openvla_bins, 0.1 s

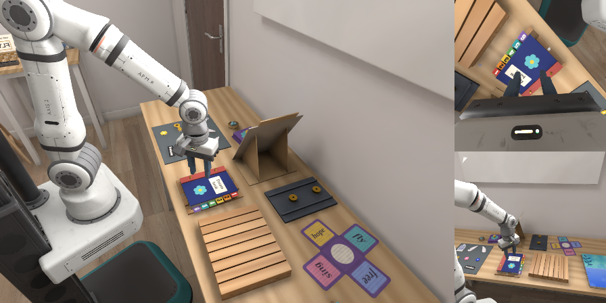R -82 61 832, 2 78 63, -93 -21 29, 38. Base. Camera 669, -2 -78 -62

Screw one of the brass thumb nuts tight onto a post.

137 133 126 128 114 117 88 128 128 128
